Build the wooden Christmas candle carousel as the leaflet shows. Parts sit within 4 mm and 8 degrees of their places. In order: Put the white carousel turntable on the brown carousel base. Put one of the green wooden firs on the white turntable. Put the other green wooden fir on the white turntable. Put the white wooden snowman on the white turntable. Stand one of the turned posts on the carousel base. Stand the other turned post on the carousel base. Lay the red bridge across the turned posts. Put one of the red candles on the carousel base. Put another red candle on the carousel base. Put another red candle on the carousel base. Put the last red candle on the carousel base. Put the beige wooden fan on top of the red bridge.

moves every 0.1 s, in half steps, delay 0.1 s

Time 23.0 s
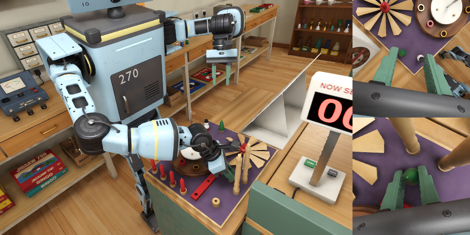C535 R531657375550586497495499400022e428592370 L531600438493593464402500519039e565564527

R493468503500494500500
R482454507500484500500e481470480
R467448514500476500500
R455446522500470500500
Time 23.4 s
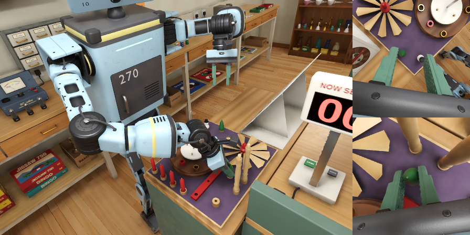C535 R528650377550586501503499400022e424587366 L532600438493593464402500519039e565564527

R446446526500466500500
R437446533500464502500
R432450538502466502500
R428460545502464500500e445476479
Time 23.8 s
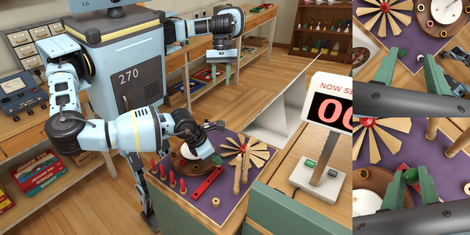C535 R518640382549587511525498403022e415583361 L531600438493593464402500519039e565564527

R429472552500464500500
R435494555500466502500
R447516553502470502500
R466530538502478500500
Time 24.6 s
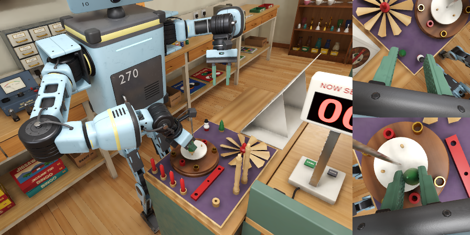C535 R498640398540587529559499419022e402583358 L531600438493593464402500519039e565564527

hold
hold
R500506500
R500510500500500502500
R500512500
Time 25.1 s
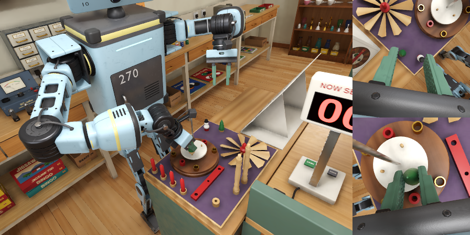C535 R498641398540587528559499419022e403584358 L531600438493593464402500519039e565564527

R502508500
R500508500
R500510500
R500510500
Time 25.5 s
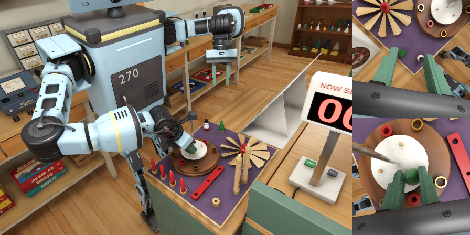C535 R498643398540587528559499419022e403585359 L531600438493593464402500519039e565564527

R500508500
R500506500
R500506500
hold
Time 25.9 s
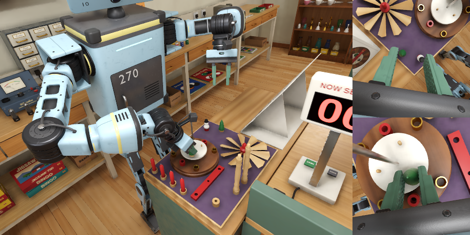C535 R498645398540587528559499419022e403585359 L531600438493593464402500519039e565564527

hold
R500500502500500500513
hold
hold
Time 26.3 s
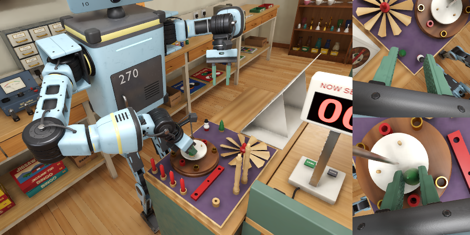C535 R498645398540587528559499419035e403585359 L531600438493593464402500519039e565564527

R500500500
hold
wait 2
R500478500 L500520502498506500500
R500454500e499472494 L501546504496512501500
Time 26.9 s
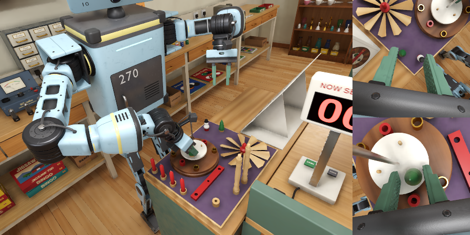C535 R498643398540587528559499419035e403585359 L531601438493593464402501521039e565565528

R500442498500502502500e499464494 L505570507493518503500
R498442491497506504500e499466494 L506588509489524502500
R491446472495516507500e493464493 L506598511489528502500
R485456452493526513500e489462494 L506602513489528504500
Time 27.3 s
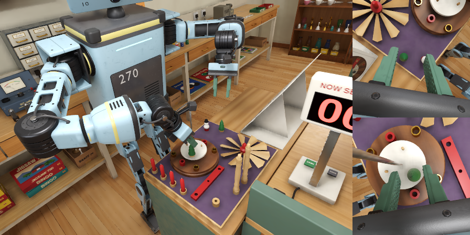C535 R497631396539589524554499416035e402577357 L532620440485591461407500537039e564574535

R482462432493530515500e487464495 L506598511489526504500
R484474422493532517500e491470496 L504590511491524504500
R488488412495534517500e496478497 L504574509493520503500
R491494407495532517500e502480498 L505550507495514503500
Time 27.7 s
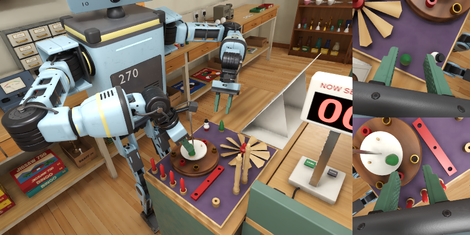C535 R494625379532594511532500405035e400570356 L533639442474587458416501554039e562581541

R490500404495532517500 L501526504498508502500
R491504409497532518500
R492502413497532518500
R491504417497530518500
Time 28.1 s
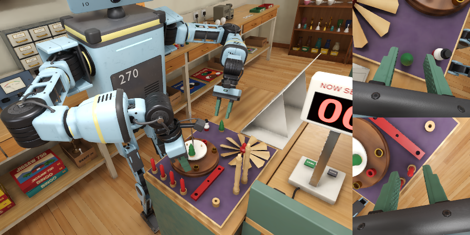C535 R492625361522597502511500401035e401568356 L534642443472587458418501557039e562583541

R492504433499524514500
R492504454500518510500
R496502477
hold
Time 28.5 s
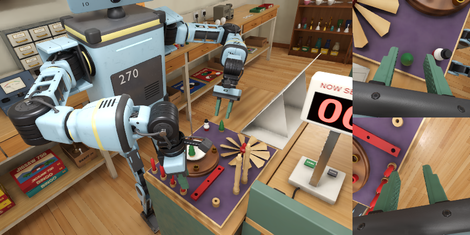C535 R490626348513599499495500400035e406568357 L534642443472587458418501557039e562583541

hold
hold
R500500500 L502524502
L502546502
L500560502
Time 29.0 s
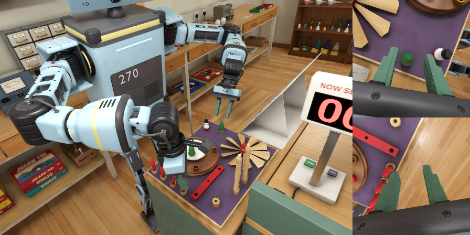C535 R490625348513599499495499400035e406568357 L534644443472587458418501557039e561583541

L500560500
L502546500
L502526500
hold
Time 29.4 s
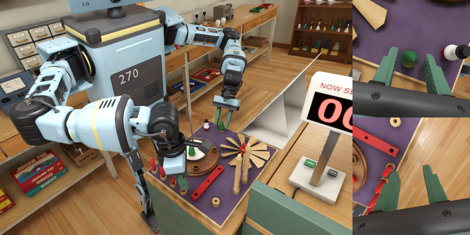C535 R490626348513599499495499400035e406568357 L534656443472587458418501557039e560588540

L498502500
L498500500500500500461
L500500500
hold
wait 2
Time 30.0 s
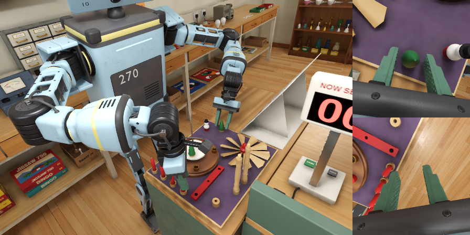C535 R490626348513599499495499400035e406568357 L534657443472587458418501557039e560589540

hold
hold
hold
hold
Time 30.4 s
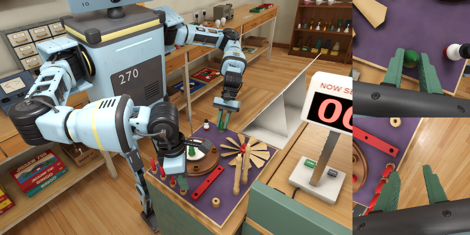C535 R490626348513599499495499400035e406568357 L534657443472587458418501557021e560589540

hold
L498486498
L495474493
L486464479e508486481
L473460462e509488461
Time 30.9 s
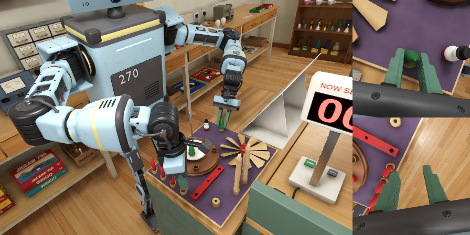C535 R490625348513599499495499400035e406568357 L533653442472587458417501556021e561587538

L459454446
L453450434
L450450430
L450452430
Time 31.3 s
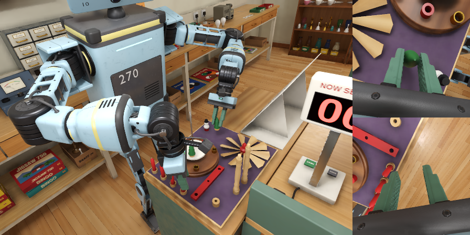C535 R490625348513599499495499400035e406568357 L524643429472587458418501557021e562586524

L447456427
L445462426
L450484432e485496418
L457506439e481502429
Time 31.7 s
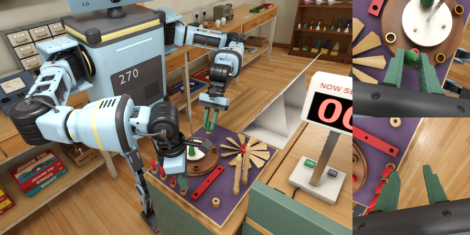C535 R490626348513599499495499400035e406568357 L512634414472587459418501557021e560585505

L469524460
L486528479
L495520493
hold
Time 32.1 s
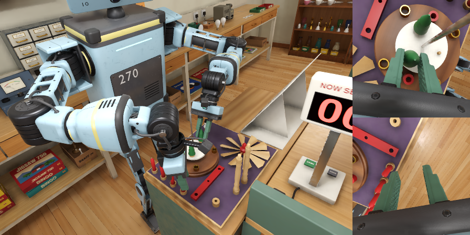C535 R490626348513599499495499400035e406568357 L507639406472587458418501557021e557588498

hold
hold
L500506500
L500510502
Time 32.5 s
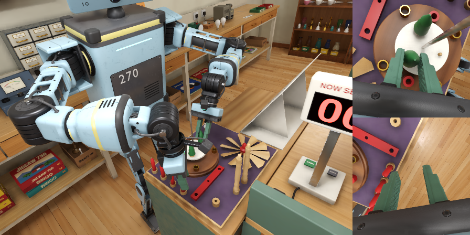C535 R490626348513599499495499400035e406567357 L507640406472587458417501557021e557588498

L500510502
L500508500
L500510500
L500510500
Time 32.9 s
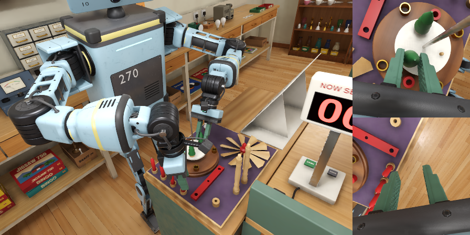C535 R490626348513599499495499400035e406568357 L507642406472587458418501557021e557590498

L500510500
L500510500
L500508500
L500506500
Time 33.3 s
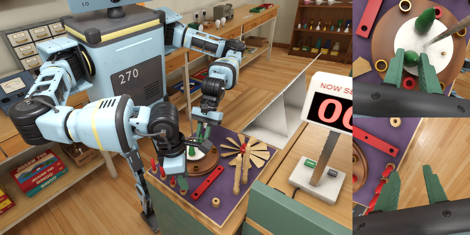C535 R490626348513599499495499400035e406568357 L507644406472587458418501557021e557591498

hold
hold
L500502500500500498513
hold
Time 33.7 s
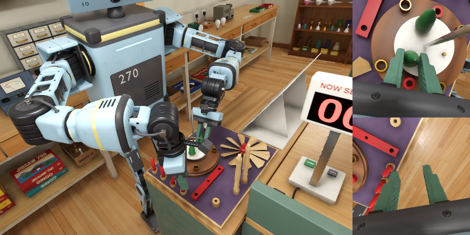C535 R490626348513599499495499400035e406568357 L507644406473587458417501556021e556591499

L498500498
hold
hold
hold
L500480500
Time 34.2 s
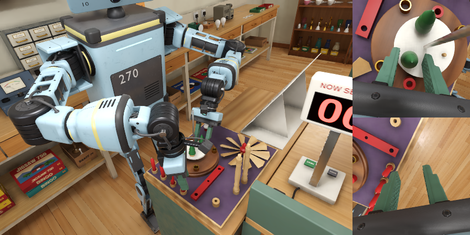C535 R490626348513599499495499400035e406568357 L507644406473587458418501557034e556591498

L500458500
L500446502
L500448508502500500506
L507454528
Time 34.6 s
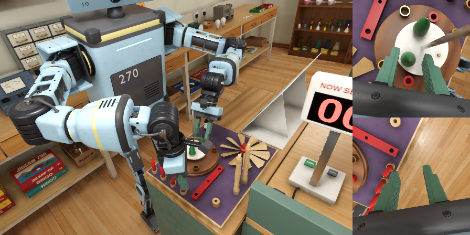C535 R490625348513599499495499400035e406567357 L506636406473587458417502556034e558586498

L513468551500500502500
L518494575e522488575
L520518589
L521534594
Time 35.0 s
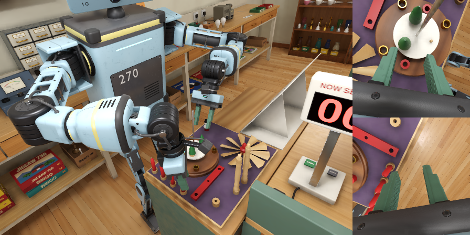C535 R490626348513599499495499400035e406568357 L510631419473587458417501556040e562584513

L521542592
L522544590
L519542583
L514532564
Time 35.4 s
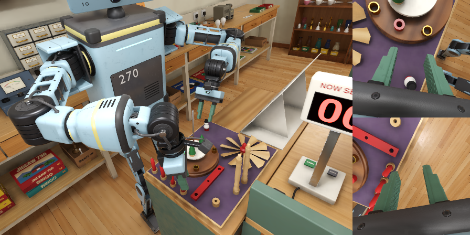C535 R490626348513599499495499400035e406568357 L515640439472586458417501556040e562585534

L510522543
L506512522
hold
hold
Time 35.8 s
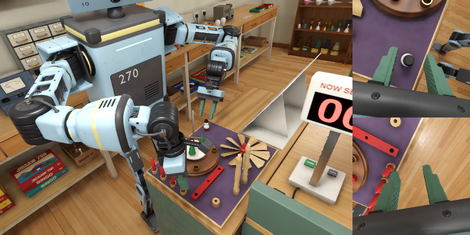C535 R490626348513599499495499400035e406568357 L517644447472587458417501556040e561585541

hold
L502514500
L502532500
L500548500
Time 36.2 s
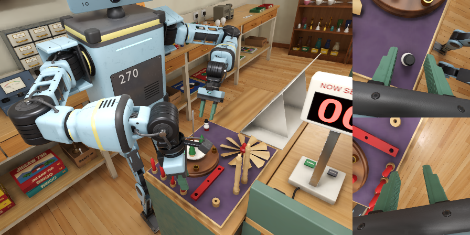C535 R490626348513599499495499400035e406568357 L517647447472587458417501556040e561587541

L500556500
L500552500
L500538500e497510495
L500524500e499504496
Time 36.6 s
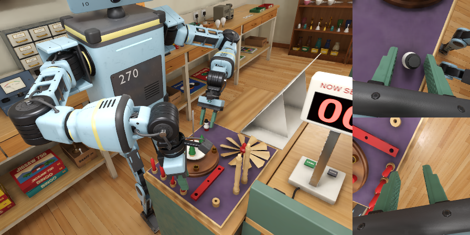C535 R490625348513599499495499400035e406567357 L517658447472587459418501557040e560591539

L500512500e500502498
L500508502
hold
hold
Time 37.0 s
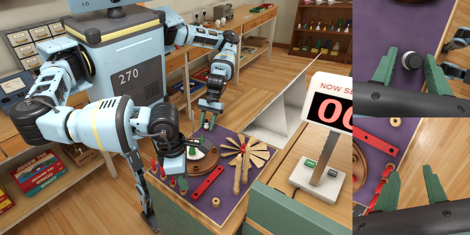C535 R490626348513599499495499400035e406567357 L517660447472587458417501557040e560591539

L500500500500500500460
hold
hold
hold
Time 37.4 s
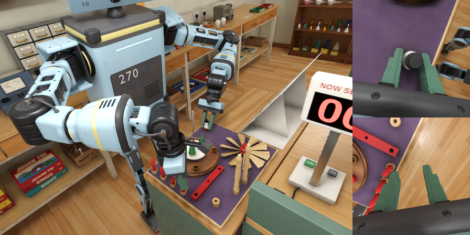C535 R490626348513599499495499400035e406568357 L517660447472587458417501556024e560591539

hold
hold
L498482498500498500500
L496464491500494500500
L486450475500484500500
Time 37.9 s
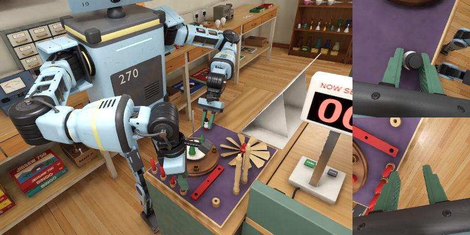C535 R490626348513599499495499400035e406568357 L516656446473587458416501555024e560590539

L474444456500474500500
L466444443500468500500
L462448434500466500500
L458450431500466500500
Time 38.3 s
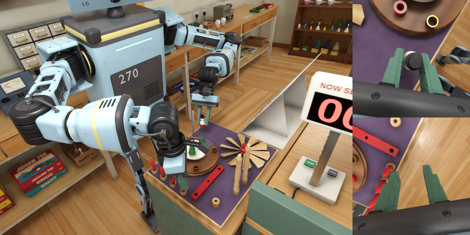C535 R490626348513599499495499400035e406568357 L509644434483587453406501535024e561592526

L458452429500466500500
L455462426500466500500
L453476426500466500500e469512386
L456496431498466500500e462516397
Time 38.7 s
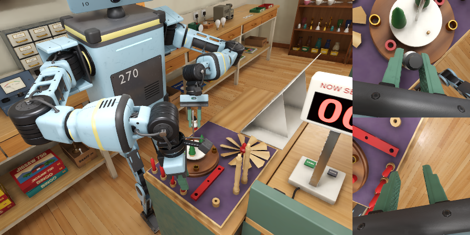C535 R490626348513599499495499400035e406567357 L500636419495587450400500510024e556595502

L462514440498470500500
L474532463500478500500
L487532481500486500500
L495520495
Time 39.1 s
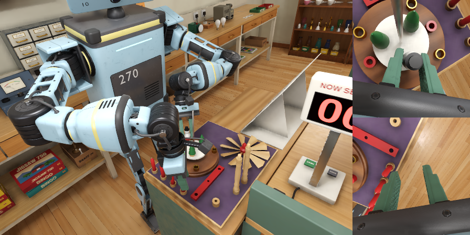C535 R490626348513599499495499400035e406568357 L494640410504586450400500493024e549600490

L500508500
hold
hold
L498504500
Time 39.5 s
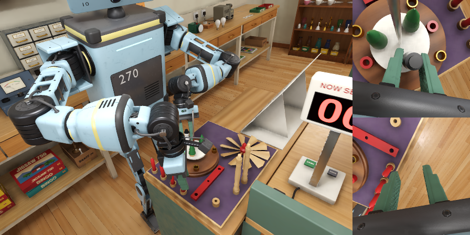C535 R490626348513599499495499400035e406568357 L494642409504586450400500492024e548601489

L498510500
L498510500
L498508500
L500508500
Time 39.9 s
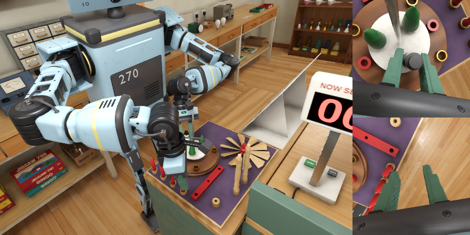C535 R490626348513599499495499400035e406568357 L493644409504586450400500492024e548602489

L500510500
L500510500
L500510500
L502510500
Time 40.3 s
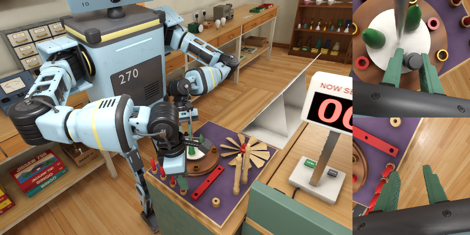C535 R490625348513599499495499400035e406568357 L493645409504586450400500492024e547603490

L504510499
hold
L500502500
hold
